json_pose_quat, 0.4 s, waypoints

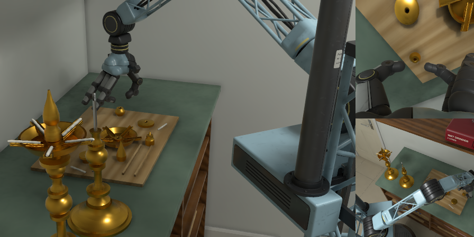R 831 288 75, 0 0 -100, -27 96 0, 44, tips 0 -35 158, 30 122 159, 0 33 160, -30 124 157. Base. Camera -689 796 756, 81 -39 -43, -42 -91 3
{"arm": {"position": [0.831, 0.288, 0.075], "rotation": [0.002, 0.134, -0.991, -0.002], "gripper": 0.044, "thumb": [0.000, -0.035, 0.158], "index": [0.030, 0.122, 0.159], "middle": [0.000, 0.033, 0.160], "ring": [-0.030, 0.124, 0.157]}, "base": [0.000, 0.000, 0.000]}

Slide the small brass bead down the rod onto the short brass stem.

{"arm": {"position": [0.835, 0.291, 0.021], "rotation": [-0.002, 0.134, -0.991, -0.002], "index": [0.030, 0.125, 0.156], "ring": [-0.030, 0.124, 0.158]}}
